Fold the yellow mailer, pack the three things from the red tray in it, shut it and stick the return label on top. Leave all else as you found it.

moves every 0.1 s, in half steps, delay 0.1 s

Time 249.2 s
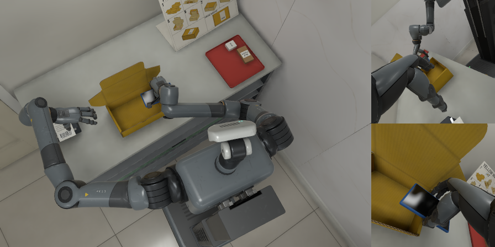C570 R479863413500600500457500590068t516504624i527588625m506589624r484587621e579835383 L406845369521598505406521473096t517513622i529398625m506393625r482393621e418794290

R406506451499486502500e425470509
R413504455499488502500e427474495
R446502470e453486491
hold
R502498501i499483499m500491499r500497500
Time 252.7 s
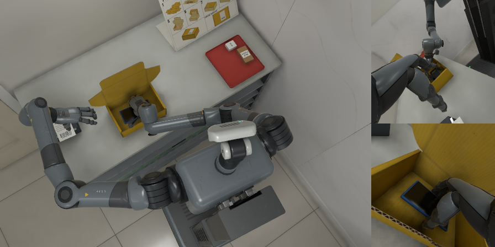C570 R457889401500600500448500585081t516499624i528597624m506595624r483595621e561833378 L406844369521598505406522473096t517513622i529398625m506393625r482393621e418794290

Ri500498501
Ri500498500m500499501
Rm500500501
R500476500t501497500i500501500m500503500r500503500e501492512
R500432500i500502500m500504500e503488521
R502400501i500502500e502484523
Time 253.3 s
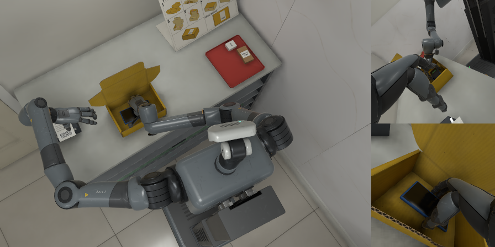C570 R457887401500600500448500585081t516498624i528596625m506595625r483596621e561832378 L406844369521598505406522473096t517513622i529398625m506393625r482393621e418794290

R504392502t500499500e501484522
R522404510500502500500t500505500i500495500m500496500r500495500e510488522
R550426526500508500500t500510500m500491500r501490500e534498522
R574456539500510500500t500506500m500496500r500496500e557506520
R591482547501512498500t500503500i500496500m500495500r500496500e573512514
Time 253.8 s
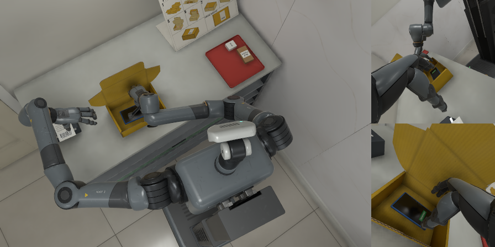C570 R461862404499600500450499587077t517500624i528593625m506594625r483593621e565829385 L406844369521598505406522473096t517513622i529398625m506393625r482393621e418794290

R599500548499512497500i500499500m500499500r500498500e580512509
R599504548498512499500t500509500i500495500m500497499e583510506
R596504549500514500500t499500500i500499500m500500499e581506502
R596502549501516498500t500507500i500495500m500497500e576504498
R595502551501520498500t500498500i500499500m500499501e571502495
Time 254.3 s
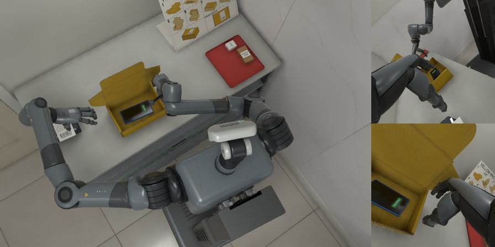C570 R487861417499600500460500592065t517508624i527589625m506589624r484589621e586832387 L406844369521598505406522473096t517513622i529398625m506393625r482393621e418794290

R593502552500524500500e563500492
R591502551500530500500i500501500e555498490
R585502551501534498500
R578504550501536498500
R573504547498538499500
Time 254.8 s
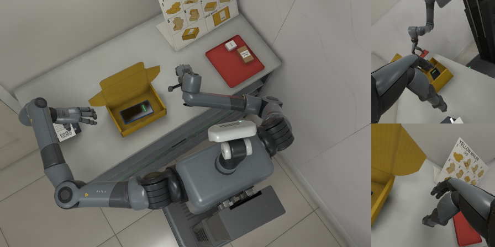C570 R511861431499600500484500599066t517506624i527588625m506588625r484589621e603832385 L406844369521598505406522473096t517513622i529398625m506393625r482393621e418794290

R571502546500538500500
R569502546501538498500
R569502546501538498500e516494499
R569502546500536500500e515494500
R571502546500536500500e513496500
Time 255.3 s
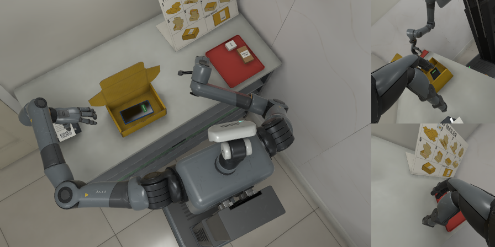C570 R530862444499600500519500598066t517506624i527588625m506588625r484589621e608832382 L406844369521598505406522473096t517513622i529398625m506393625r482393621e418794290

R573504547501538498500e509498500
R576506549501538498500e508496502
R579510552500538500500e508496502
R583514554500536500500e508494502
R586518556501536498500e509492504
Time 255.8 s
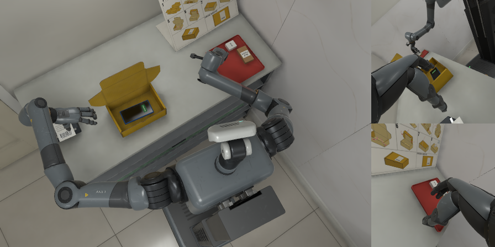C570 R551864457499600500551501586066t517506624i527588625m506588625r484589621e611831383 L406844369521598505406522473096t517513622i529398625m506393625r482393621e418794290

R586522556501534498500e507492508 L502500501
R586524558500532500500e504490511
R587526559500532500500
R587526559503530499500
R588526557503530499500
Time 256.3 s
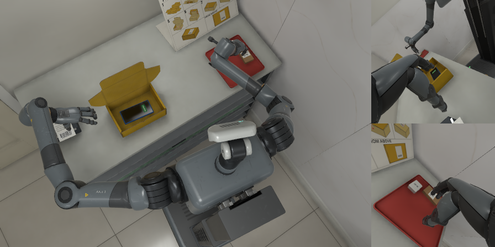C570 R574870472499600499576501565066t517506624i527588625m506588625r484589621e612829385 L406844369521598505406522473096t517513622i529398625m506393625r482393621e418794290

R586526556500530500500
R566520544500524500500
R532510522
R507502503503502499500
hold
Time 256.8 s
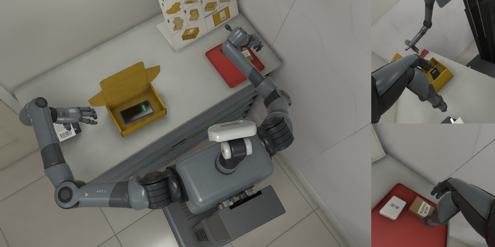C570 R592876484499600499588501547066t517506624i527588625m506588625r484589621e609826390 L406844369521598505406521473096t517513622i529398625m506393625r482393621e418794290

hold
hold
hold
L499500502
hold
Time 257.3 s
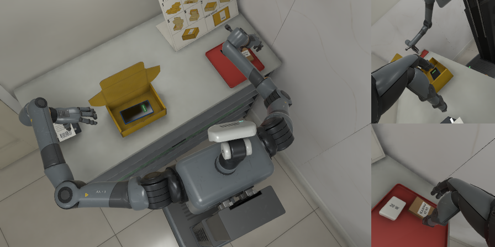C570 R592876484499600500588501547066t517506624i527588625m506588625r484589621e609826389 L406844369521598505406522473096t517513622i529398625m506393625r482393621e418794290

hold
hold
R500528500500502500500
R500552500
R498554499500502500500e488504501
